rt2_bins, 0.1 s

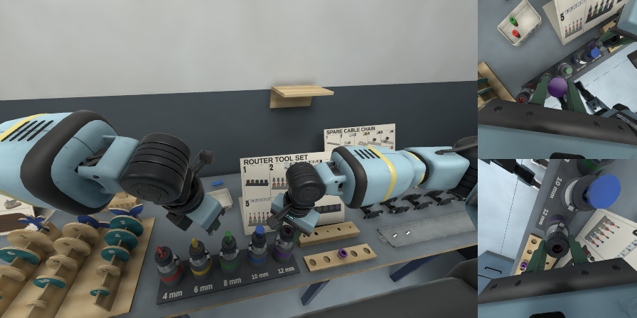R 332 -204 149, 0 0 -100, 77 64 1, 40. L 331 14 275, 23 -21 -95, -72 -70 -2, 33. Base. Head -10 35. Camera 103 -16 605, 80 -15 -58, -18 -98 0

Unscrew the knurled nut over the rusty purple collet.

0 128 128 128 128 128 170 183 128 128 128 128 128 128 254 128 128 128 128 128
